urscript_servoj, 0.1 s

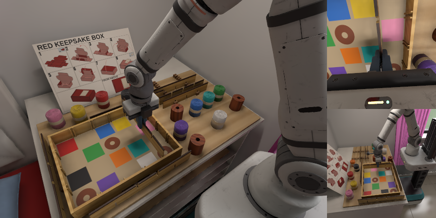R joints -25 24 120 -2 34 26, 472 191 99, 4 0 -100, 0 -100 0, 4. Torso joints 520. Base. Camera 76 399 593, 58 -44 -68, -57 -82 5
servoj([-0.4418, 0.4220, 2.0917, -0.0265, 0.5933, 0.4606])
rq_move(247)
set_torso([0.520])
set_base([0.000, 0.000, 0.0000])

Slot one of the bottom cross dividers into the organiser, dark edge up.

servoj([-0.4353, 0.4382, 2.0771, -0.0009, 0.6149, 0.4330])
rq_move(255)
set_base([0.000, 0.000, -0.0006])
